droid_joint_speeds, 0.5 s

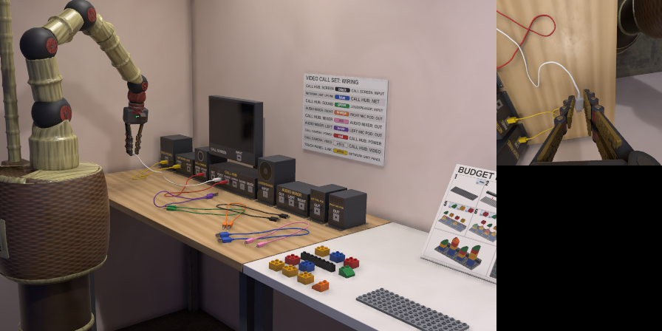R joints -22 -10 63 81 13 43 -67, 483 230 968, -1 16 -99, -98 18 4, 19. Torso joints 252. Base. Camera -859 -1937 1451, 66 72 -21, 74 -68 0

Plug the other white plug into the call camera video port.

[0.08, 0.25, -0.15, -0.18, 0.02, -0.04, 1.21, 1.00, 0.000, 0.000, 0.000, 0.000]
